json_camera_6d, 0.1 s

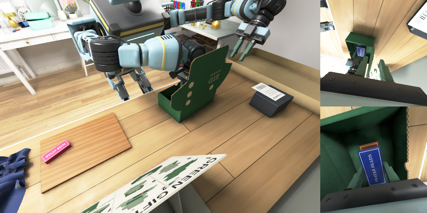R 130 -58 696, 2 71 70, -61 -54 57, 54. L 332 -216 626, -42 83 35, 61 55 -57, 32. Base. Camera 503, -2 -72 -69
{"right": {"position": [0.130, -0.058, 0.696], "rotation": [-0.790, 0.441, -0.426, -0.612, -0.544, 0.574], "gripper": 0.054}, "left": {"position": [0.332, -0.216, 0.626], "rotation": [0.672, 0.028, 0.740, 0.608, 0.550, -0.573], "gripper": 0.032}, "base": [0.000, 0.000, 0.000]}

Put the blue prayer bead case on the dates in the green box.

{"right": {"position": [0.132, -0.046, 0.709], "rotation": [-0.790, 0.441, -0.426, -0.612, -0.544, 0.574], "gripper": 0.069}, "left": {"position": [0.332, -0.216, 0.626], "rotation": [0.672, 0.028, 0.740, 0.608, 0.550, -0.573], "gripper": 0.032}, "base": [0.000, 0.000, 0.001]}
